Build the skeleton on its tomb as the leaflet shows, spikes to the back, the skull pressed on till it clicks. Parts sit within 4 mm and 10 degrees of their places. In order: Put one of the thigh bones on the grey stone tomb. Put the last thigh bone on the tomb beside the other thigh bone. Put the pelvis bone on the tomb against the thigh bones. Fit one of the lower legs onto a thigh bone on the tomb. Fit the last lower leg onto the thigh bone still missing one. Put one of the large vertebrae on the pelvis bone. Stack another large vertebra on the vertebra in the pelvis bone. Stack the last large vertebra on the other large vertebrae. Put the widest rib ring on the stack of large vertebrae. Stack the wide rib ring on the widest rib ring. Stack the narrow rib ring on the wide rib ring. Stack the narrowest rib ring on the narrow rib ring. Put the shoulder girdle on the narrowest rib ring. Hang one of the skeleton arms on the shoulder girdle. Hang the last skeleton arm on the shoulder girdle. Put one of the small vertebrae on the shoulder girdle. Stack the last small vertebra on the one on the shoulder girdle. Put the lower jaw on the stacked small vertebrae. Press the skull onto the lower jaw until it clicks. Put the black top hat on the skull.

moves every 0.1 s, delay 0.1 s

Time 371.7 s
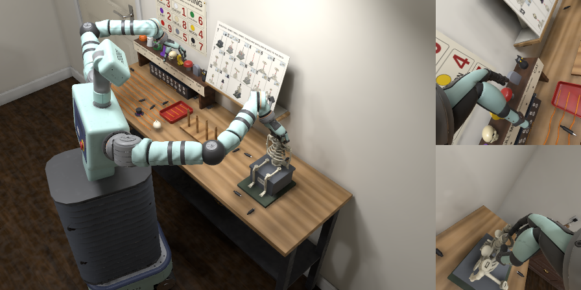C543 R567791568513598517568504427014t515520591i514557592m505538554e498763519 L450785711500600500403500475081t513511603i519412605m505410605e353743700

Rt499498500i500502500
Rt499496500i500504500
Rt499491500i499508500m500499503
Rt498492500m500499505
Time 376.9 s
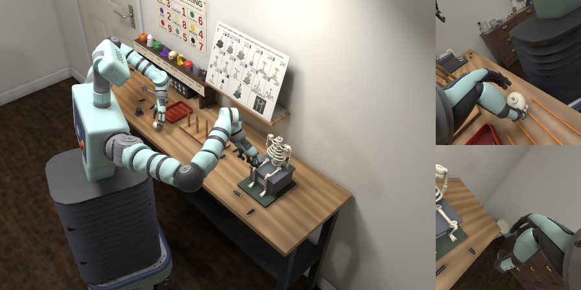C543 R534785529500600500576500435027t513511591i513566592m505537562e481750478 L429839654469594485457500590060t513497605i520425606m505424605e375766706

L499509499
L499507499
L499503500
hold
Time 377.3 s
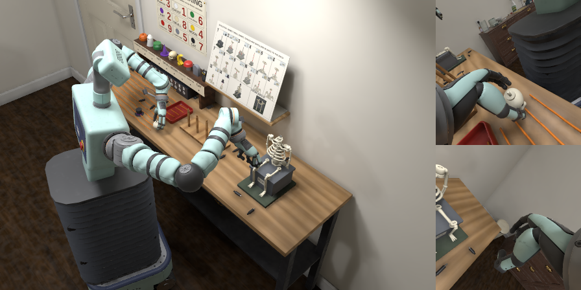C543 R534785529500600500576500435027t513511591i513566592m505537562e481750478 L429843654469594485457500590060t513497605i520425606m505424605e376768706

hold
Lt500499500i500502500m500503500
Lt500497500i500504500m500505500
Lm500505500
Lt500497500i500504500m500505500
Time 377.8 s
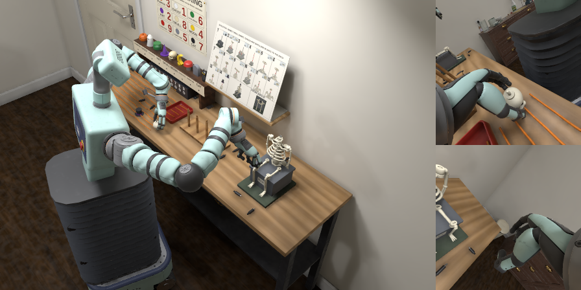C543 R534785529500600500576500435027t513511591i513566592m505537562e481750478 L429844654469594485457500590055t513495605i520427605m505428605e376768706

Lt499497500i500504500m500505500
Lt499497500i500504500m500505500
Lt500497500i500505500m500505500
Lt500497500i500505500m500505500
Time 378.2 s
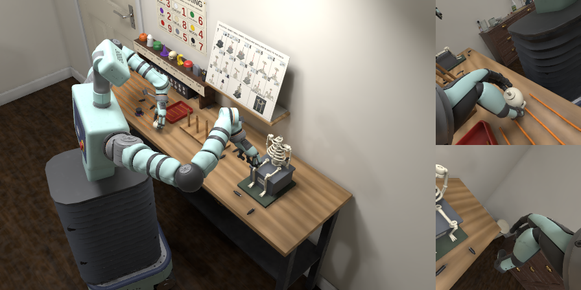C543 R534785529500600500576500435027t513511591i513566592m505537562e481750478 L429844654469594485457500590047t512492605i520432606m505433605e376768706

Lt500497500i500505500m500502500
Lt500502500i500505500m500500499
Lt500501500i500501500m500501500
Lt501484498i499507499m500508498
Lt503467493i499513497m500515496
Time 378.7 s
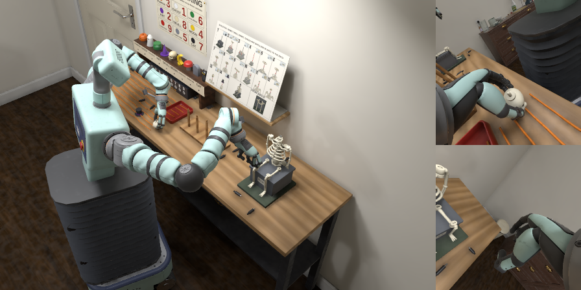C543 R534785529500600500576500435027t513511591i513566592m505537562e481750478 L429844654469594485457500590044t512493605i520437606m505435605e376768706

Lt504457485i498520494m499520492
Lt503460486
Lt503459485i497522493m499523491
hold
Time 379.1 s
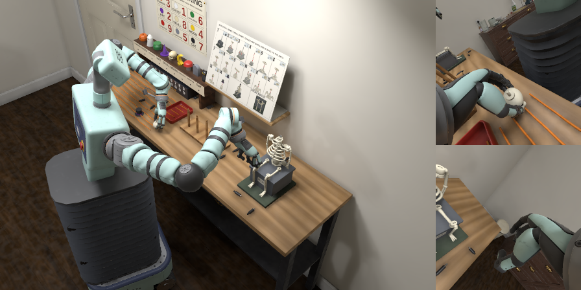C543 R534785529500600500576500435027t513511591i513566592m505537562e481750478 L429844654469594485457500590038t513488604i520438605m504436605e376768706

hold
hold
hold
hold
L501493499500498500500
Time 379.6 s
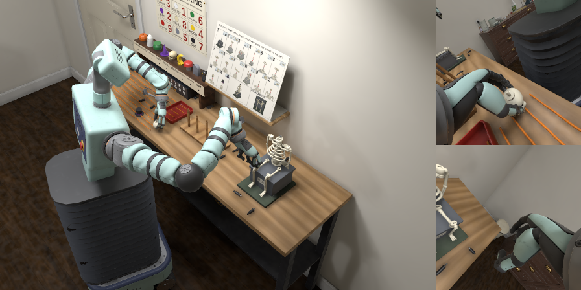C543 R534785529500600500576500435027t513511591i513566592m505537562e481750478 L429843654469594485457500590038t513488605i519438605m504437605e376768706

L505485499500497500500
L512479497500494500500
L521475495500490500500e509490499
L528472494500487500500e512488499
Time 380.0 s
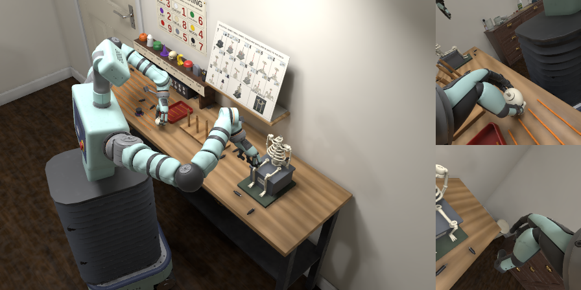C543 R534785529500600500576500435027t513511591i513566592m505537562e481750478 L433837653470594483450500587038t513488605i519438605m504437605e376766706

L533470494500485499500
L533471494500483499500
L532472493500483499500
L531473493500483499500
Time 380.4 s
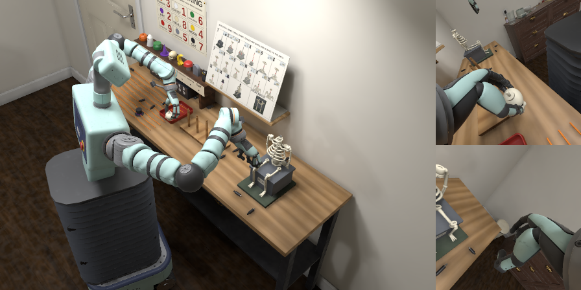C543 R534785529500600500576500435027t513511591i513566592m505537562e481750478 L450823650476594476429500570038t513488605i519438605m504437605e382760706

L531473494500483499500t502459484
L532472493500483499500
L533472493500483499500
L532473493500485499500
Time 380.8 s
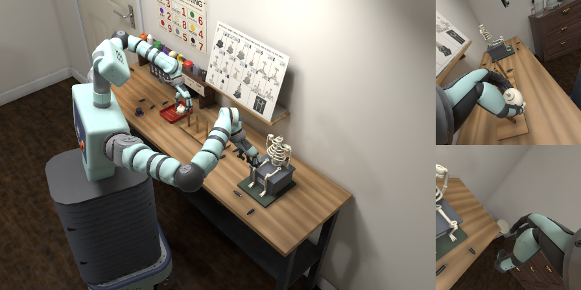C543 R534785529500600500576500435027t513511591i513566592m505537562e481750478 L463813647482594471415500552038t512488605i519438605m504437605e387756705

L530474494500486499500
L523479496500489500500e517486493
L515485496500493499500
L507492498500497499500
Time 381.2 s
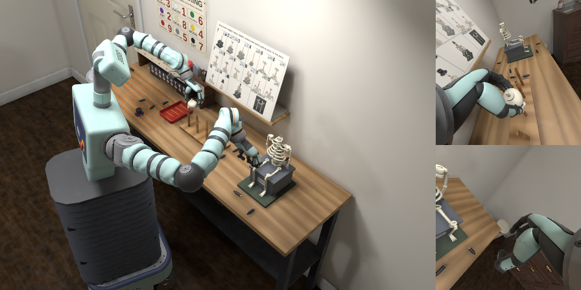C543 R534785529500600500576500435027t513511591i513566592m505537562e481750478 L476803644488594469406500535038t512488605i519438605m504437605e395750702

L501497500
hold
hold
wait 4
B500498501
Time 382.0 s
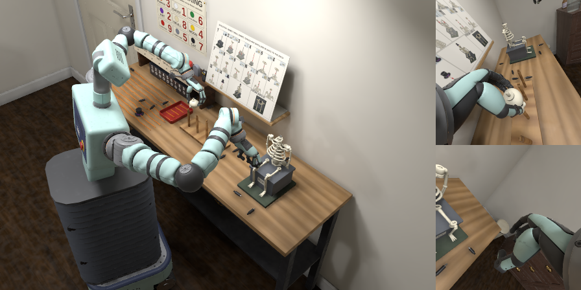C543 R534785529500600500576500435027t513511591i513566592m505537562e481750478 L477802644489594468406500534038t512488605i519438605m504437605e396749701

B500492503
B500484506
L500498497 B500476509
B500468512
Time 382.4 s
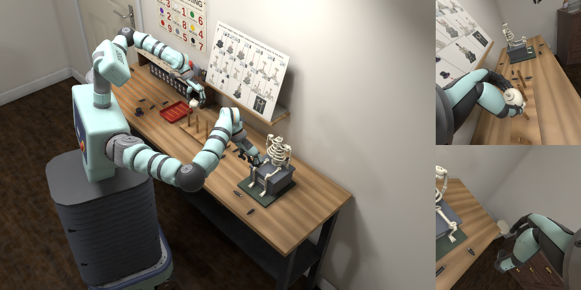C543 R535785528500600500577500436027t513511591i513566592m505537562e483750475 L477802643489594468406501533038t512488605i519438605m504437605e397749698

B501460515
B501453517
B501448519
B501443521
